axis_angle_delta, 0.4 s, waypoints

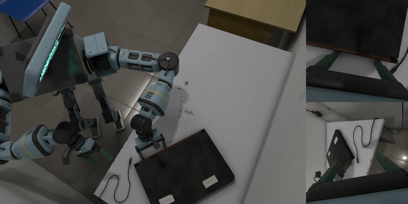R 556 136 868, 53 45 -72, -19 -76 -62, 110. L 562 365 768, 39 7 -92, 18 -98 0, 110. Camera 827 386 1807, -45 4 -89, 27 96 -9

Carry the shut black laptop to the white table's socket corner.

right position: 0.1 0.0 -0.1; rotation: 0.14 0.98 0.10 0.1; gripper: 11.0
left position: 5.8 -0.3 0.3; rotation: 0.04 -0.13 0.99 10.7
